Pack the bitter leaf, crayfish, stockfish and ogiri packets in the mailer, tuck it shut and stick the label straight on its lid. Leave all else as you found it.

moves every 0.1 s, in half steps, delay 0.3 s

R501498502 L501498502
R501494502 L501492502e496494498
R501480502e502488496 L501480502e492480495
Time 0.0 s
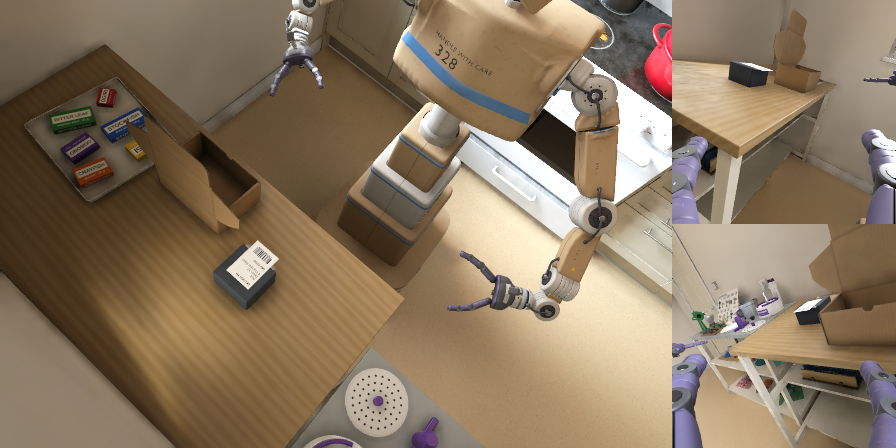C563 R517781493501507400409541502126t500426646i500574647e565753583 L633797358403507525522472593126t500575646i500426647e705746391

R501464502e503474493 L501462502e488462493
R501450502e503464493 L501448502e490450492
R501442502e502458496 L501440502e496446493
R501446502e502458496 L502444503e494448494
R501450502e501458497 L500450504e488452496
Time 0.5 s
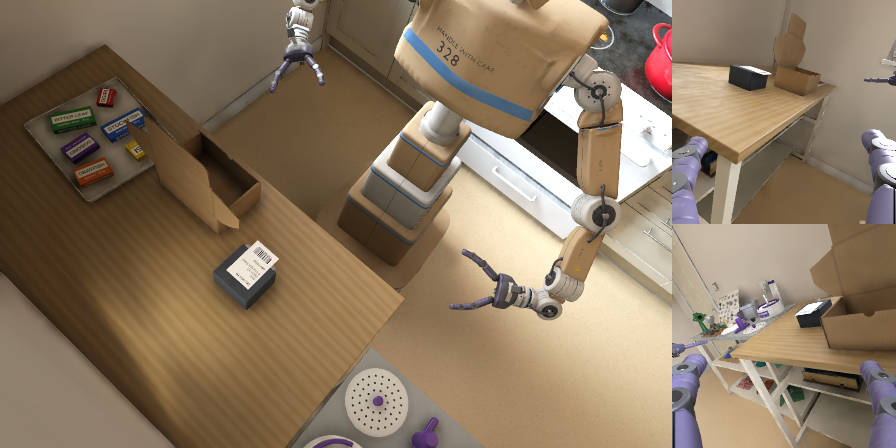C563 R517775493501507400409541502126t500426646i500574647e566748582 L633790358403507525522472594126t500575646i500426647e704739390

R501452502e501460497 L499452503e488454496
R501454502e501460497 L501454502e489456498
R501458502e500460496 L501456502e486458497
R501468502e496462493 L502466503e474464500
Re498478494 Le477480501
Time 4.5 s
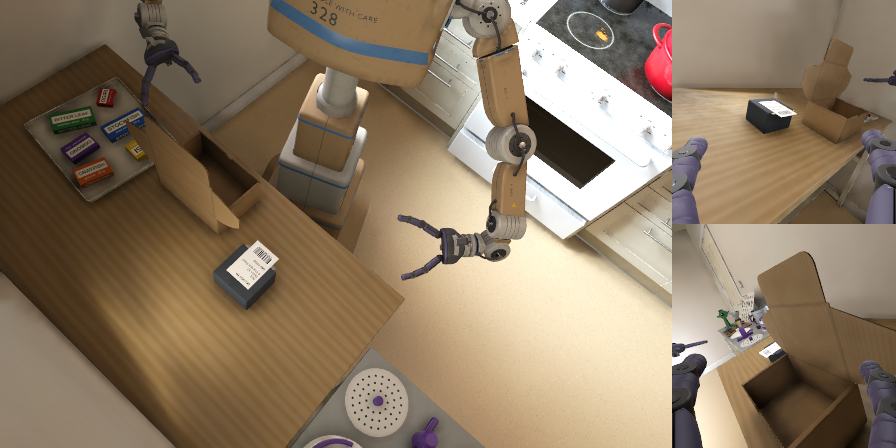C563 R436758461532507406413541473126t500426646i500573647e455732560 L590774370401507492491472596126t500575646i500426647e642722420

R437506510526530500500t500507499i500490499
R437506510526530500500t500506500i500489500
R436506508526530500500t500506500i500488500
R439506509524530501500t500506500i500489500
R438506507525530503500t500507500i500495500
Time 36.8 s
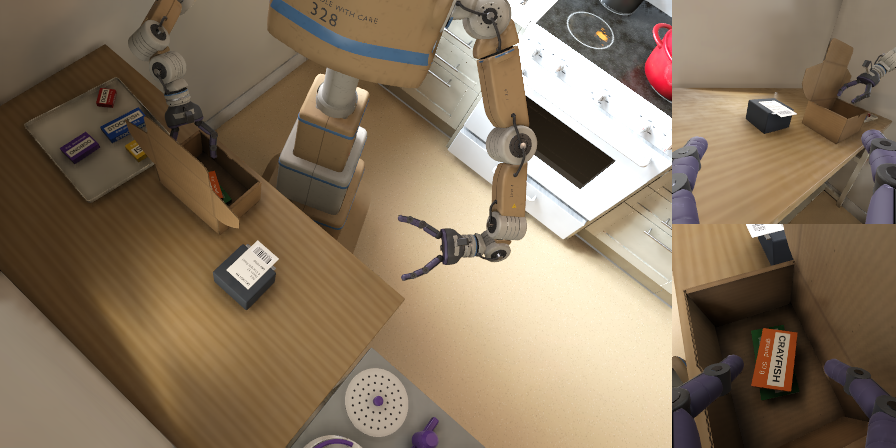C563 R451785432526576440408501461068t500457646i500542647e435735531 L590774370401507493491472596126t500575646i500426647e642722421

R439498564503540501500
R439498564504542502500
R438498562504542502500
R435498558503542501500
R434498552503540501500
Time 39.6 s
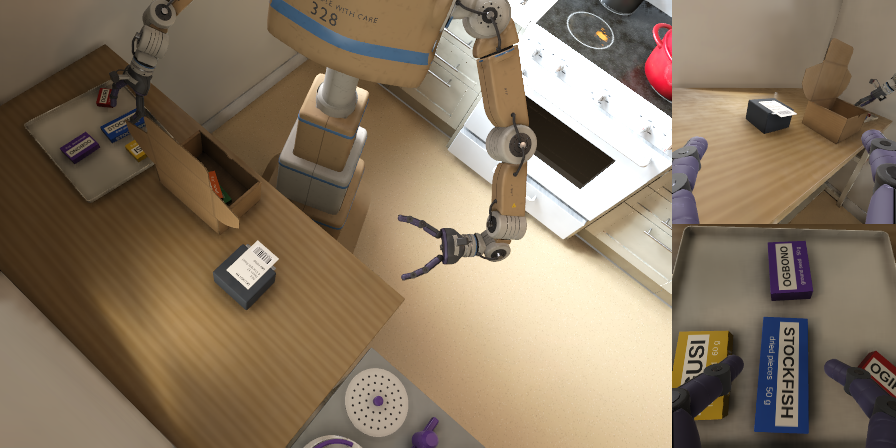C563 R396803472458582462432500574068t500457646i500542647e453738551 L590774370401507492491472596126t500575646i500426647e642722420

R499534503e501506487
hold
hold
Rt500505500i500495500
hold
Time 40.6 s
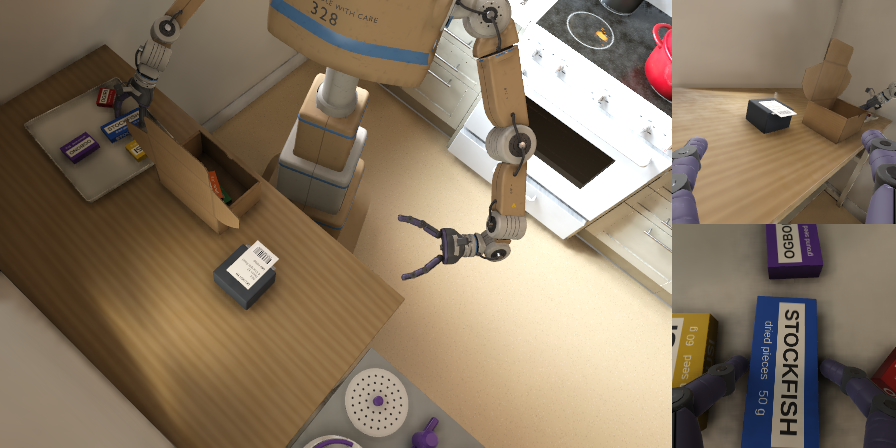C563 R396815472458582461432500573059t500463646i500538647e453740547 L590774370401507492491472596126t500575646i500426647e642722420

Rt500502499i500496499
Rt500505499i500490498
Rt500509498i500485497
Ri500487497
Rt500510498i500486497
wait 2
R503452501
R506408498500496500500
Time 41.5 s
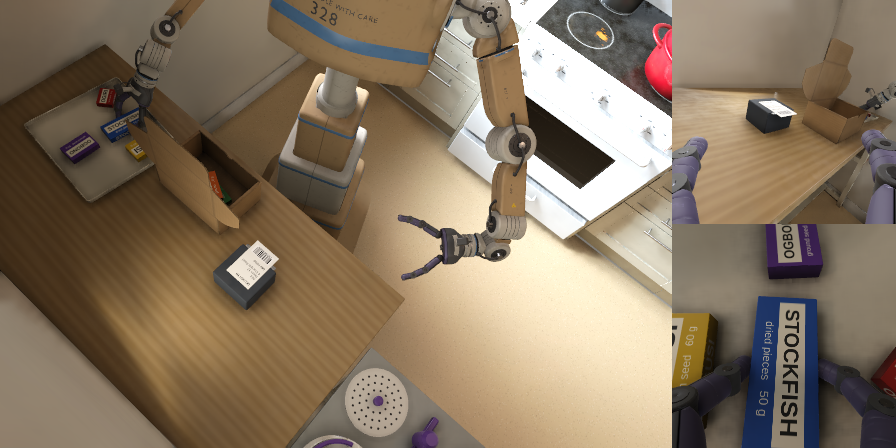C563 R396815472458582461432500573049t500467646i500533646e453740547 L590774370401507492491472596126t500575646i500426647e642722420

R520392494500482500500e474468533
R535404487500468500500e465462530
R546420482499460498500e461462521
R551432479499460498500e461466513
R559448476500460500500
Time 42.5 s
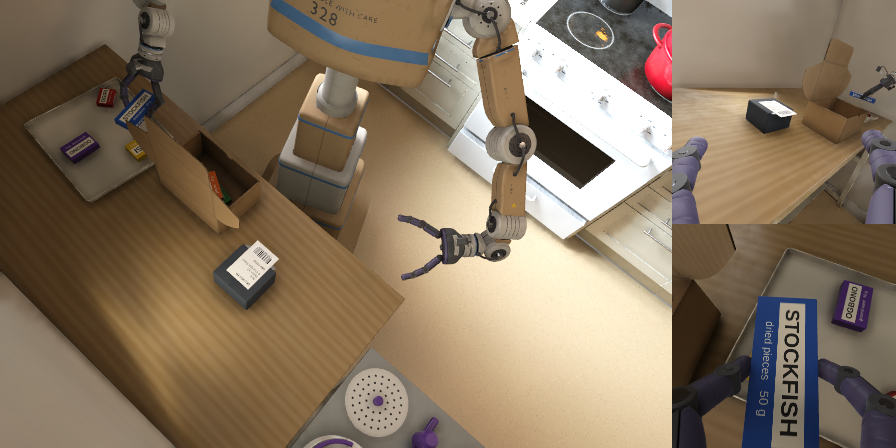C563 R415785463480582446406500535049t500467646i500533646e442728555 L590774370401507492491472596126t500575646i500426647e642722420

R566496448499460498500
R566496443499458498500
R563496443499458498500
R562496441499460498500
R562496441500460500500
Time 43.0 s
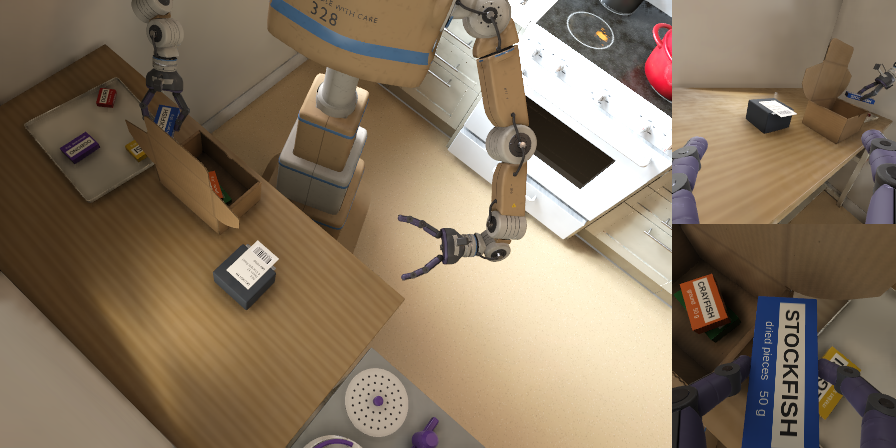C563 R433785450500582443400500500049t500467646i500533646e436730545 L590774370401507492491472596126t500575646i500426647e642722420

R564496440500460500500
R562496441500460500500
R561496439499460498500
R561496439499460498500
R558496443500462500500e495492408
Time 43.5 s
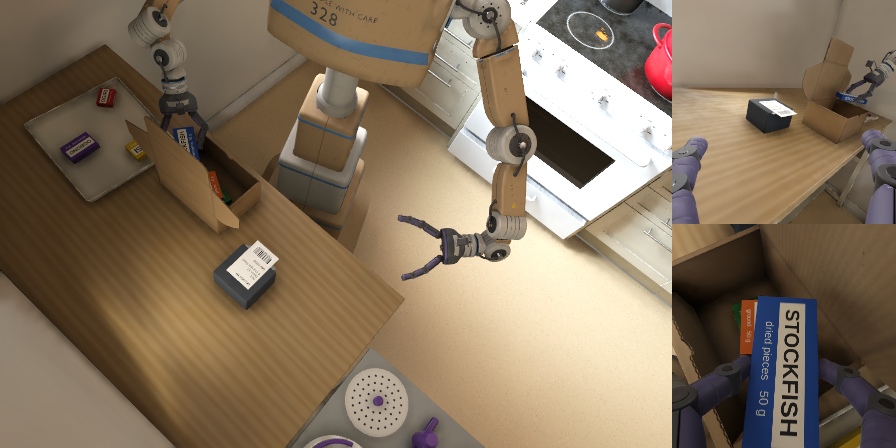C563 R450785434520582446406500465049t500467646i500533646e432733525 L590774370401507492491472596126t500575646i500426647e642722420

R538496466500476500500e491486439
R514496489500490500500
hold
hold
hold
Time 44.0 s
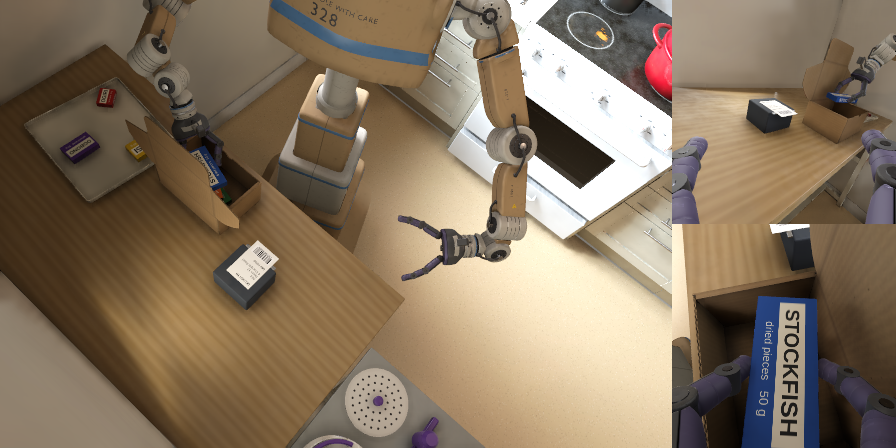C563 R461785422533582453418500442049t500467646i500533646e431733508 L590774370401507492491472596126t500575646i500426647e642722421

hold
R498498501
hold
R498498504
hold
R499498503
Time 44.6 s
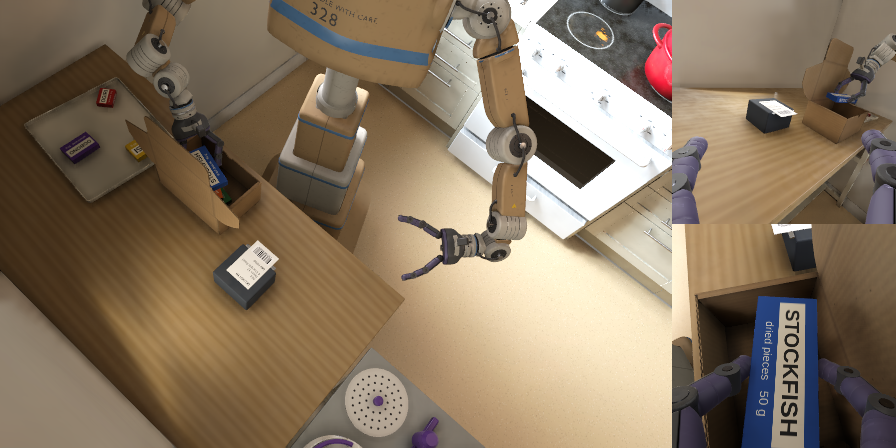C563 R461785423533582453418500442049t500467646i500533646e431733508 L590774370401507492491472596126t500575646i500426647e642722421

hold
R502516503
R503548505500502500500
R504574507
R502582506
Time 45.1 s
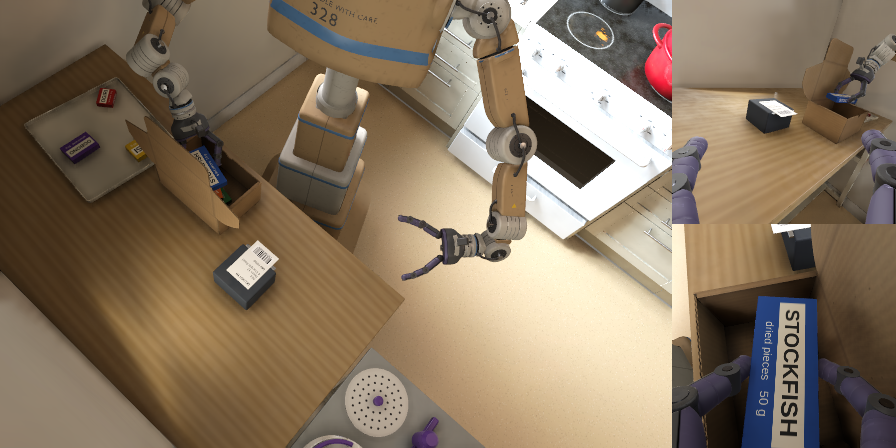C563 R461786423533582453418500442049t500467646i500533646e431733509 L590774370401507492491472596126t500575646i500426647e642722421

R500572504
R499548503
R501524502t500505499i500493499
R499508503t500501500i500499500
Rt500498500i500502500
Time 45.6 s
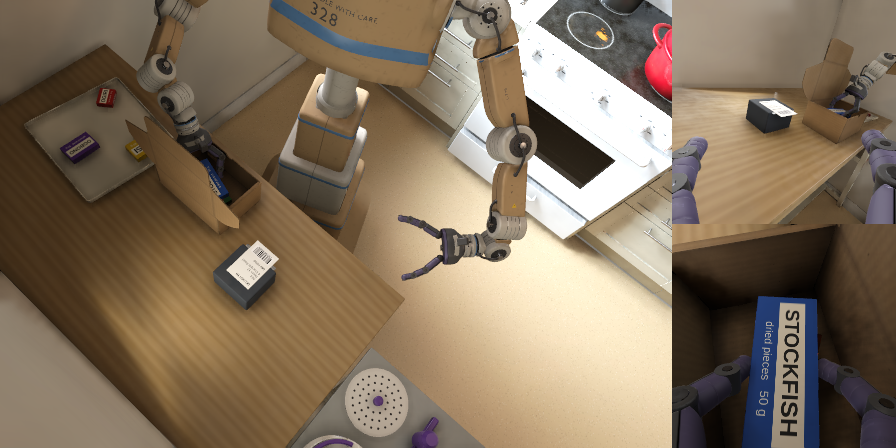C563 R461804423533582453418501443049t500467646i500533646e437738510 L590774370401507492491472596126t500575646i500426647e642722421

Rt500496500i500504500
Rt500494500i500505500
Rt500495500i500505500
Ri500503500
Rt500499500i500501500
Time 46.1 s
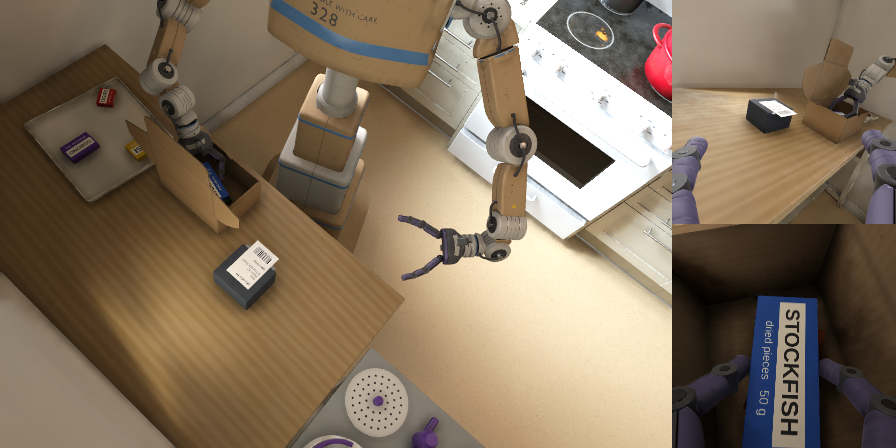C563 R461805423533582453418500443058t500463646i500537646e438738510 L590774370401507492491472596126t500575646i500426647e642722421

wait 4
R501496502
hold
hold
hold
R499450503
R496406505t500501500i500498500
R483394518500504500500t500505500i500493500
R467412538500510500500t500501500i500499500
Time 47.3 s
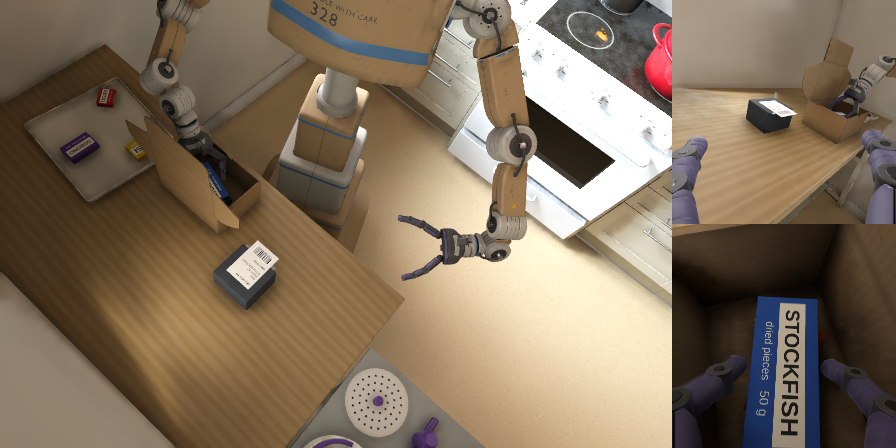C563 R462805423533582453418500443063t500460646i500539646e437738511 L590774370401507492491472596126t500575646i500426647e642722421

R445446562500518500500
R428478580500522500500
R421496587499524498500
R416498590499526498500
R417498585500526500500
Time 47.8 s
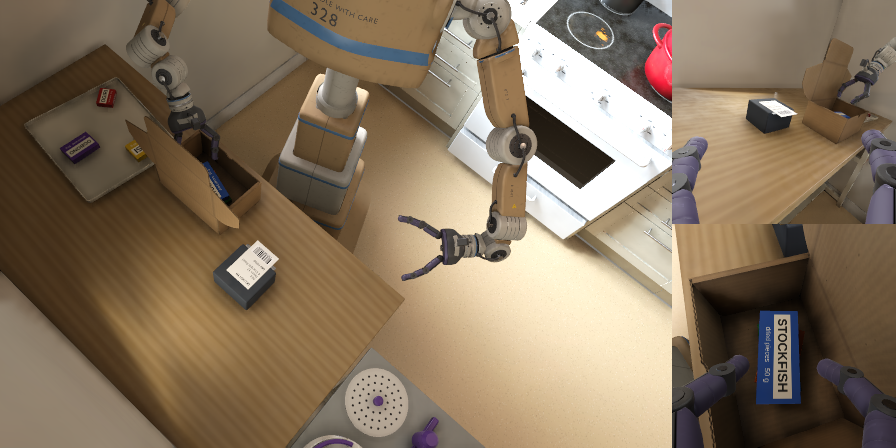C563 R453785431528582450413499451059t500462646i500537646e428730523 L590774370401507493491472596126t500575646i500426647e642722421

R416498580500526500500
R412498578500526500500
R411498576501526502500
R409498576501526502500
R409500573500526500500
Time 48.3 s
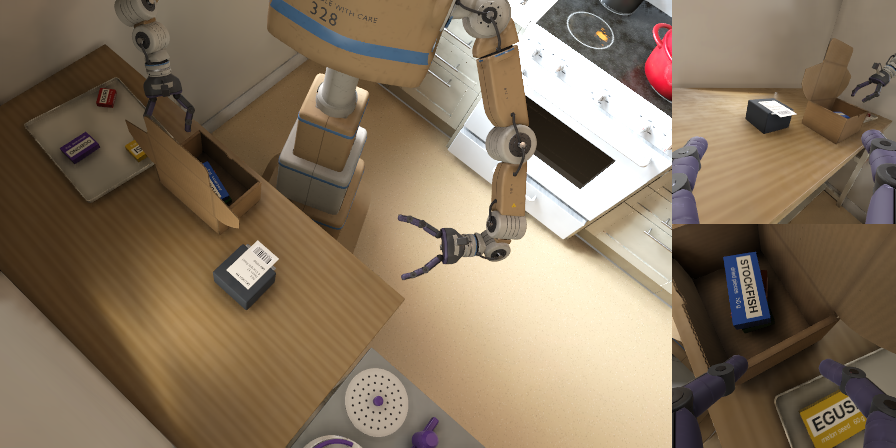C563 R432785453517581445404500471060t500461646i500538646e427719547 L590774370401507493491472596126t500575646i500426647e642722420

R406502572500526500500
R410506570501526502500
R410518570501528502500
R415532567501528502500
R416548566500528500500
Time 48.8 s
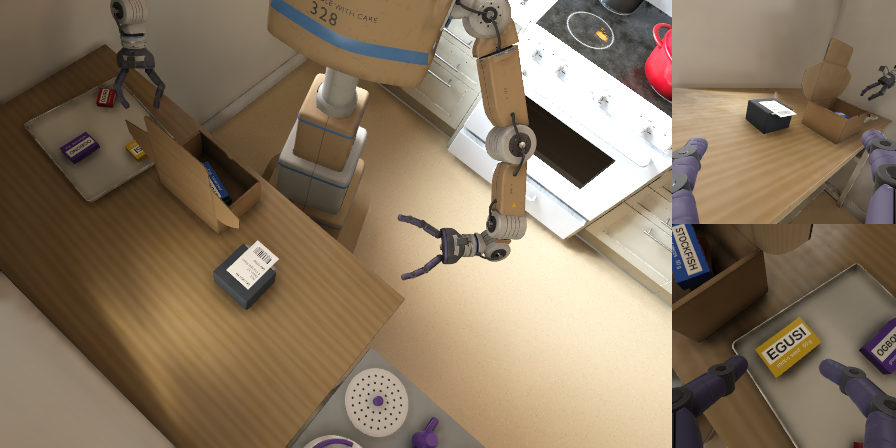C563 R408785471504582442400501494060t500461646i500538646e431714558 L590774370401507492491472596126t500575646i500426647e642722420

R419556562501528502500
R422562560501526502500
R429558556501524502500
R455536537501516502500
hold
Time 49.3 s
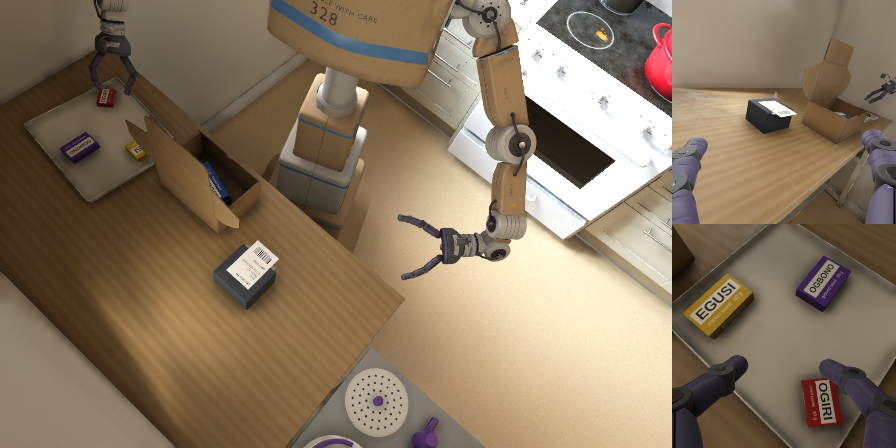C563 R385796488490582443402500517060t500461646i500538646e432716557 L590774370401507492491472596126t500575646i500426647e642722420

R499500503
hold
hold
hold
hold
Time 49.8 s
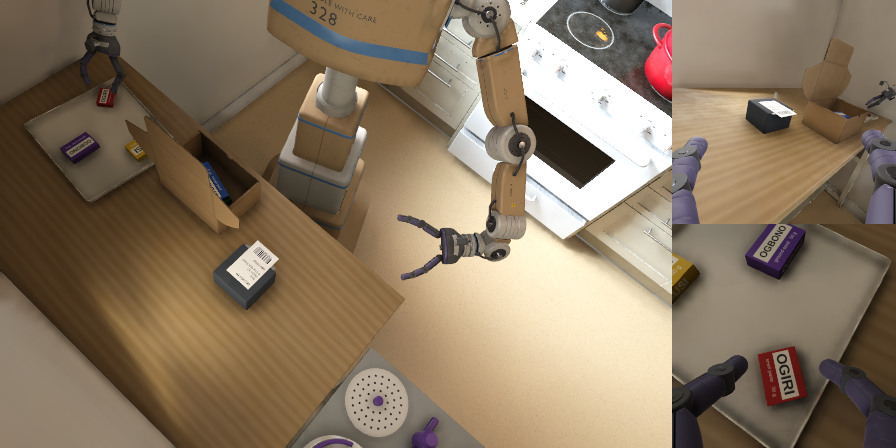C563 R377803494485582444403500526060t500461646i500538646e431718554 L590774370401507492491472596126t500575646i500426647e642722420

R503496501
hold
hold
R503498501
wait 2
R502520503500502500500
R503544505
R503558505
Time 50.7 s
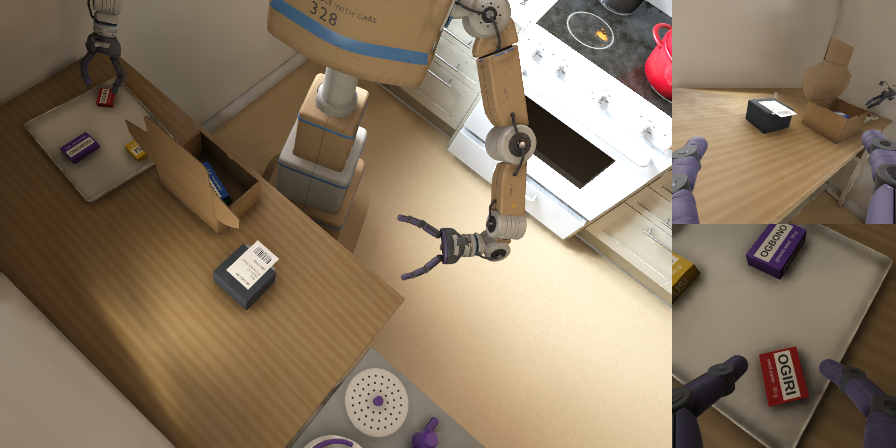C563 R377803494485582445403500526060t500461646i500538646e431718554 L590774370401507492491472596126t500575646i500426647e642722420

R502554506
R500534504
R502510503
hold
Rt500505500i500495500
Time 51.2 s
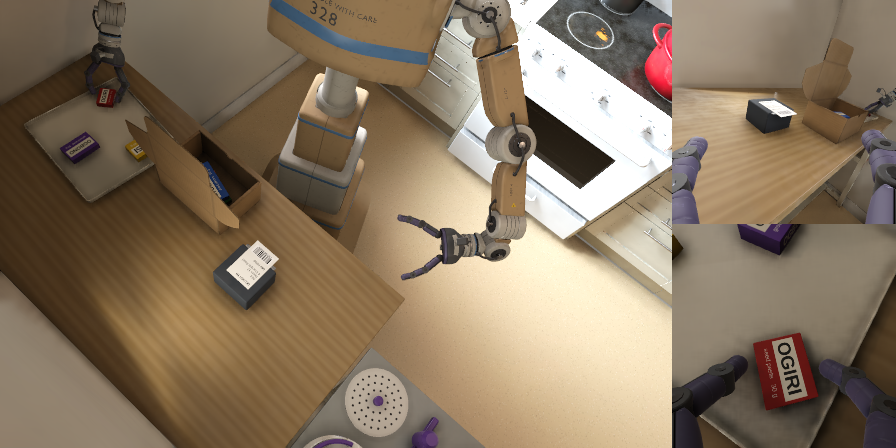C563 R378815495485582444404500527060t500461646i500538646e431724547 L590774370401507492491472596126t500575646i500426647e642722420

hold
Rt500505500i500495500
Rt500505500i500495500
Rt500505500i500495500
Rt500505500i500495500
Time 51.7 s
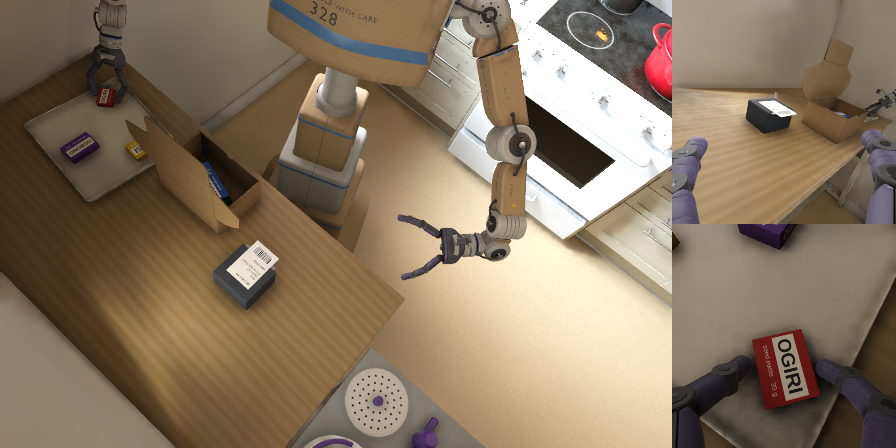C563 R378815495484582445404500527051t500466646i500534647e431724547 L590774370401507492491472596126t500575646i500426647e642722420

Rt500502500i500499500
Rt500503499i500495499
R501498502t500506499i500490498
Rt500509498i500486497
hold
Rt500510498i500486497
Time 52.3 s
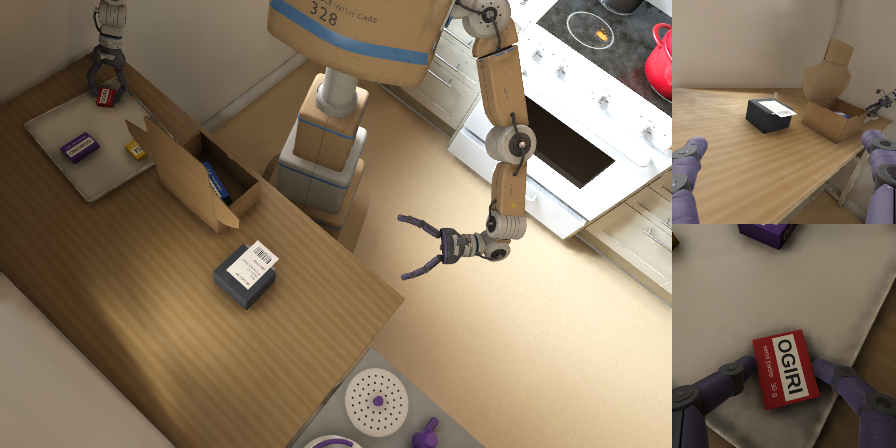C563 R378815495484582445404500527044t500470646i500531647e431724547 L590774370401507492491472596126t500575646i500426647e642722420

hold
hold
R504454500
R510412493499498498500e504458557
R532400479500490500500
R556414461500482500500
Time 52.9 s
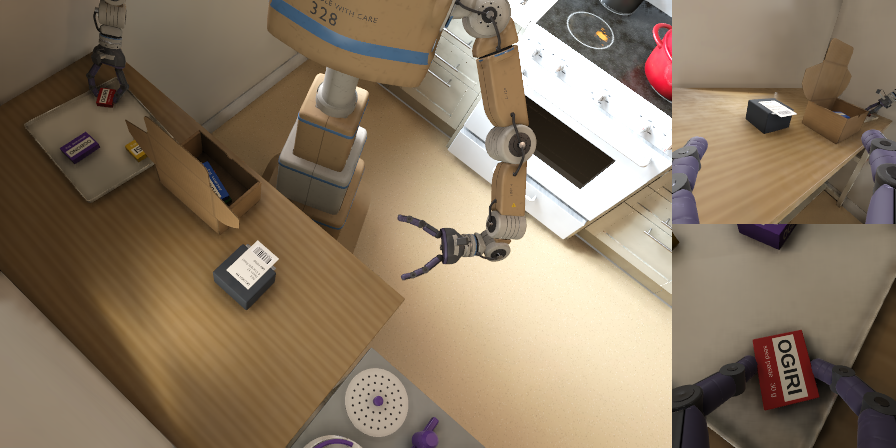C563 R378812495484582445404500527041t500471646i500529646e432723549 L590774370401507492491472596126t500575646i500426647e642722420

R572428449500478500500
R577434443499476498500
R579444442499474498500
R582454440499472498500
R584468438499474498500
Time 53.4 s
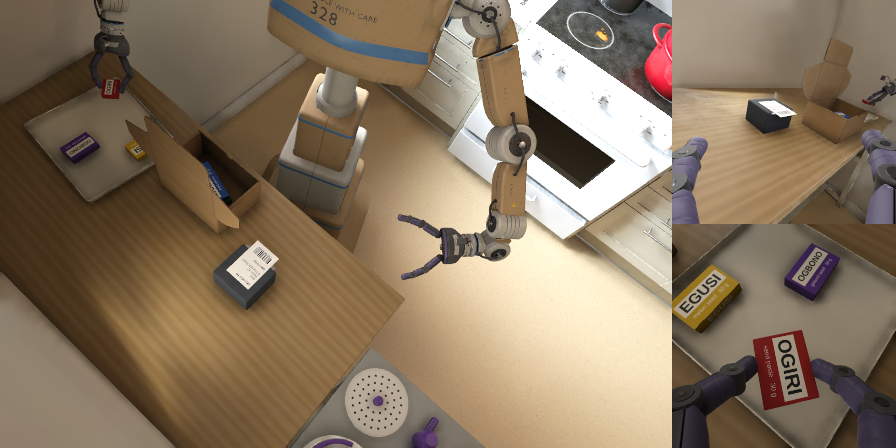C563 R391792485492582444401500514041t500471646i500529646e433715560 L590774370401507492491472596126t500575646i500426647e642722420

R589478435499474498500e484502479
R590488432497474499500e482506471
R589496435499474498500
R590498432499474498500
R588496434499474498500
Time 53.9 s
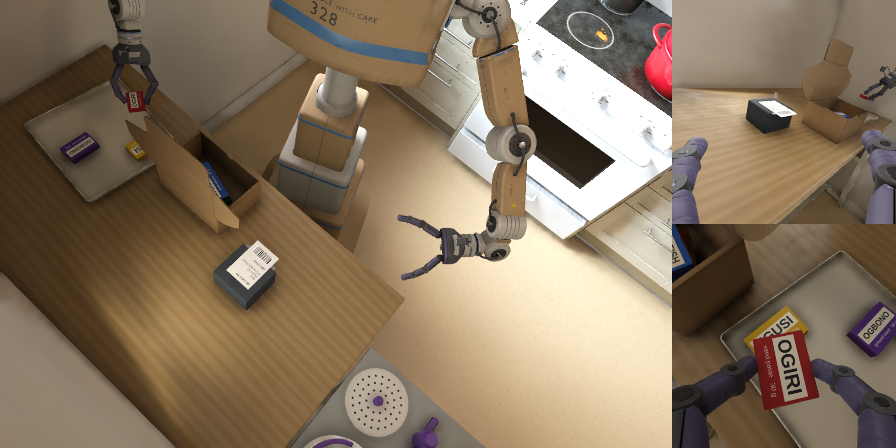C563 R413785468505582443400500491041t500471646i500529646e431715556 L590774370401507492491472596126t500575646i500426647e642722420

R585496433499476498500
R585496428500476500500
R583496425500474500500
R581496423499474498500
R579496423499474498500
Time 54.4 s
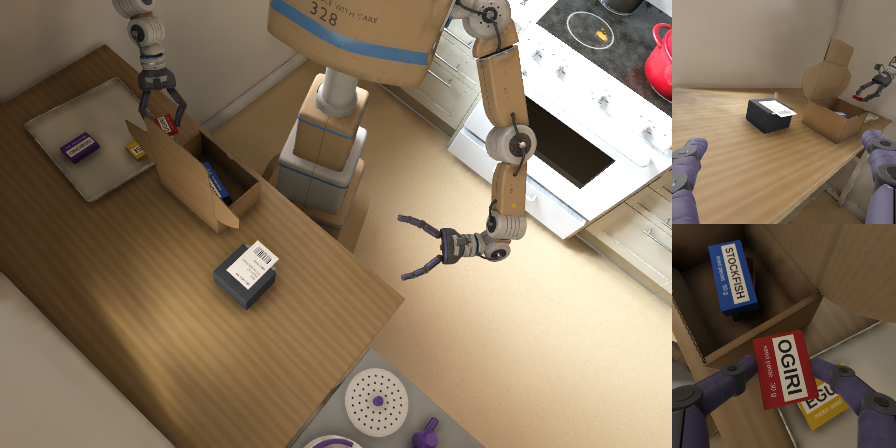C563 R435785450518582446405500470041t500471646i500529646e426721542 L590774370401507492491472596126t500575646i500426647e642722420

R577496424500476500500
R580496422500476500500
R574496426499476498500
R546494453497484499500
hold
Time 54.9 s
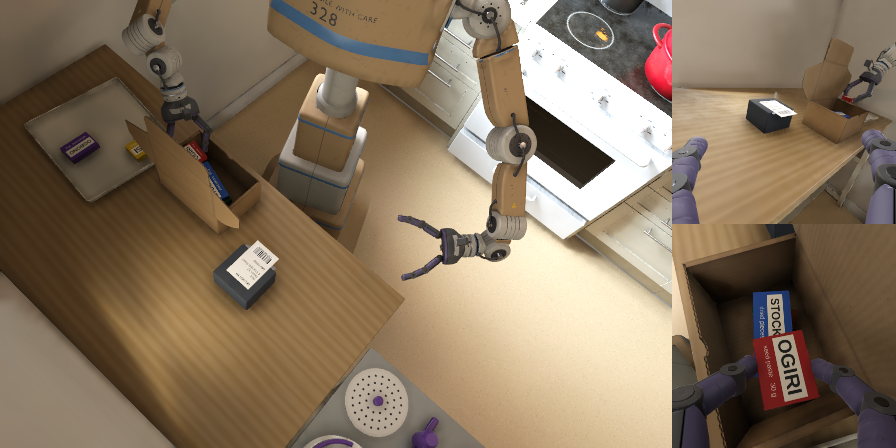C563 R455785430529582451414501449041t500471646i500529646e428730517 L590774370401507492491472596126t500575646i500426647e642722420

R502496503500500500500
hold
R499498503
hold
hold
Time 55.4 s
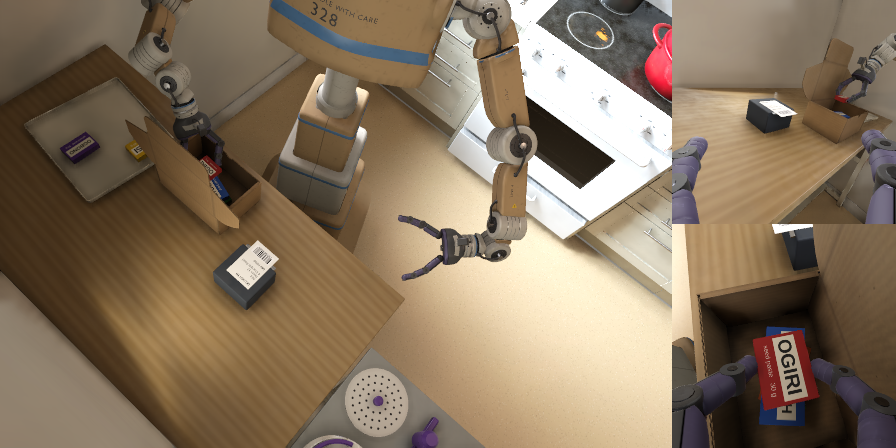C563 R462785424533582453418501443041t500471646i500529646e430732509 L590774370401507492491472596126t500575646i500426647e643722421

R498498504
hold
R498498504
hold
hold
R501540502
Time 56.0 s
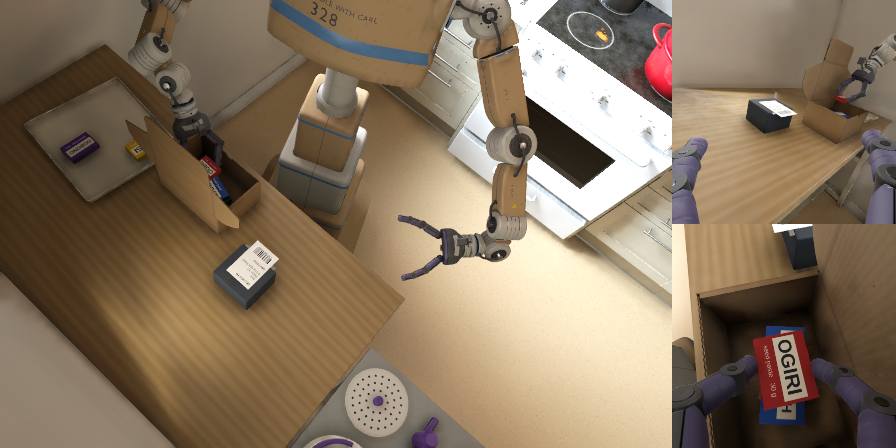C563 R461785424533582453418501443041t500471646i500529646e430732509 L590774370401507492491472596126t500575646i500426647e642722421

R501578502498498501500
R501582502
R499552503t500507498i500490498
R499526503t500502499i500496499
Rt500499500i500501500
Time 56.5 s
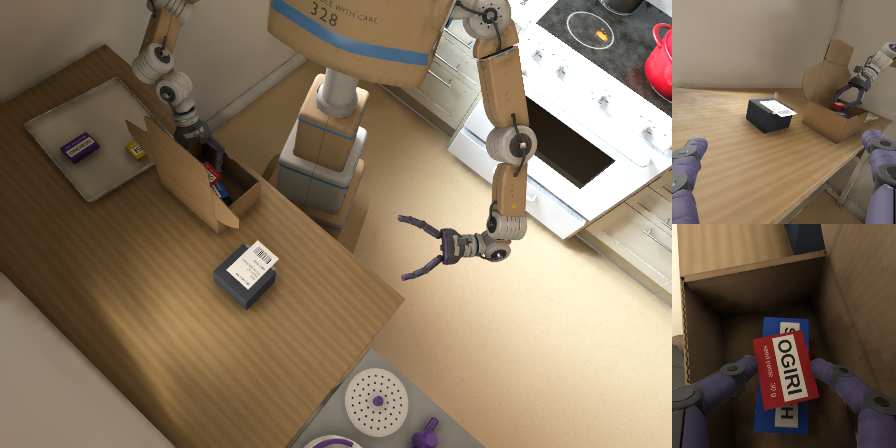C563 R461797424533582453418500443041t500471646i500529646e434735510 L590774370401507492491472596126t500575646i500426647e642722421

Rt500497500i500503500
Rt500495500i500505500
Rt500494500i500506500
Rt500496500i500504500
Ri500502500
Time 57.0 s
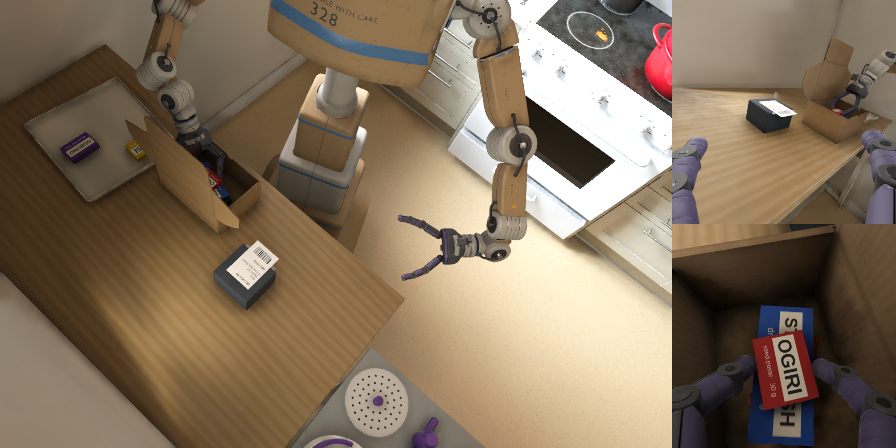C563 R461800424533582453418500443048t500467646i500532647e435736511 L590774370401507492491472596126t500575646i500426647e642722421

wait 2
R499452503
R501408509t500506500i500494500
R500394536500502500500t500512500i500488500
R499410568t500512500i500488500e453456545
R498428592t500503499i500494499e445440569
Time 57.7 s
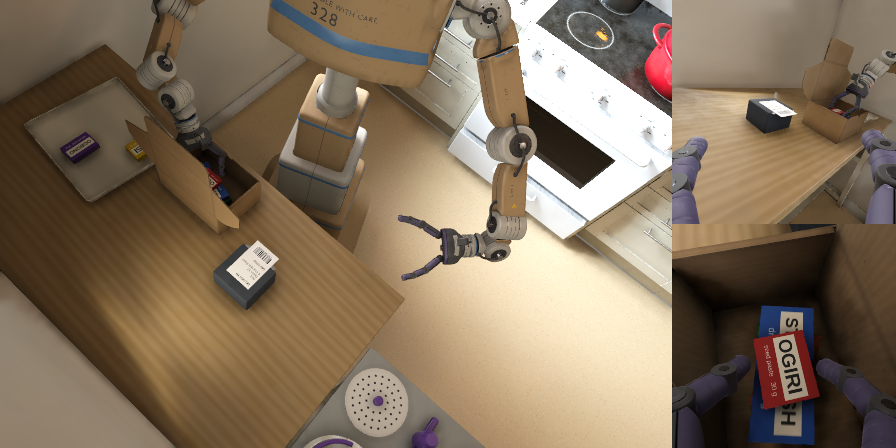C563 R461795424533582453418500443055t500464646i500535647e433734511 L590774370401507492491472596126t500575646i500426647e642722421

R498440599t500503500i500497500
R500464569t500503499i500496499
R501484531t500502500i500499500
Rt500502499i500495499
Rt500499500i500501500
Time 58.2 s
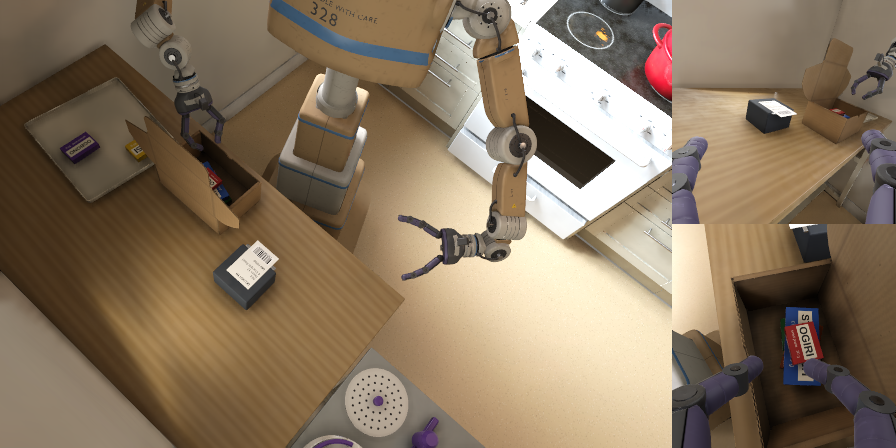C563 R461776442532582452417499444032t500475646i500524646e422722527 L590774370401507493491472596126t500575646i500426647e642722420

Rt500503499i500496499 B500500499
Rt500499501i500502501 B500497491
B499493476
B498488459
B497485445
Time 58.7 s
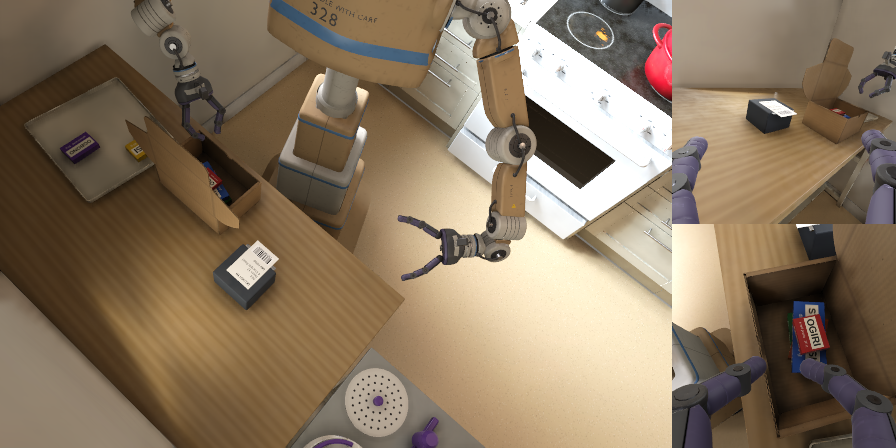C563 R461775443532582453417500444026t500478645i500521646e422721528 L590774370401507493491472596126t500575646i500426647e641722420

B496482434
B495480429
B496480430
B496483437
B497485445
